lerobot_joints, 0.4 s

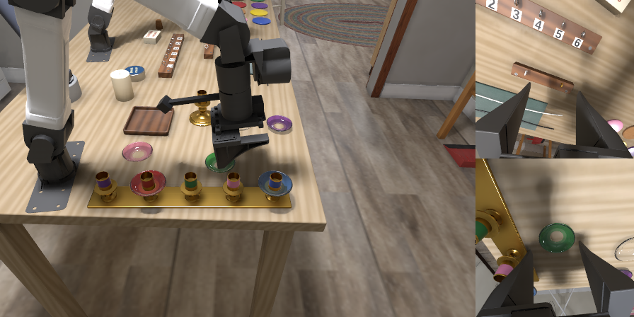R joints -4 17 102 54 90 0, 387 -322 45, 12 -2 -99, 7 100 -1, 75. L joints 1 26 75 81 90 1, 397 296 113, -2 1 -100, -1 100 1, 75. Camera 325 -802 471, 15 72 -68, 99 -17 4
{"right_j1.pos": -3.7, "right_j2.pos": 17.0, "right_j3.pos": 101.6, "right_j4.pos": 54.2, "right_j5.pos": 90.4, "right_j6.pos": 0.4, "right_grip.pos": 100, "left_j1.pos": 0.6, "left_j2.pos": 25.9, "left_j3.pos": 74.6, "left_j4.pos": 80.8, "left_j5.pos": 90.3, "left_j6.pos": 1.4, "left_grip.pos": 100}

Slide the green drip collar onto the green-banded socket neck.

{"right_j1.pos": -3.5, "right_j2.pos": 17.1, "right_j3.pos": 101.8, "right_j4.pos": 53.3, "right_j5.pos": 90.4, "right_j6.pos": 0.4, "right_grip.pos": 100, "left_j1.pos": 0.6, "left_j2.pos": 25.9, "left_j3.pos": 74.6, "left_j4.pos": 80.8, "left_j5.pos": 90.3, "left_j6.pos": 1.4, "left_grip.pos": 100}
